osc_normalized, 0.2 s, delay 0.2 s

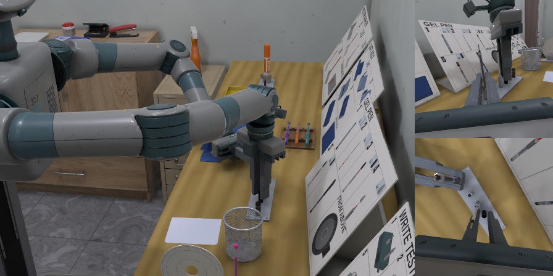R 679 -29 38, 0 -1 -100, 70 -72 0, 21. L 690 68 65, 63 -78 -1, -78 -63 0, 10. Base. Camera 688 -1250 828, -10 88 -46, 99 9 -4

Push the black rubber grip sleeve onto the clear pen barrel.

[0.000, 0.000, 0.000, 0.000, 0.000, 0.000, 1.00, 0.000, 0.000, 0.000, 0.000, 0.000, 0.000, 1.00, 0.000, 0.000, 0.000]
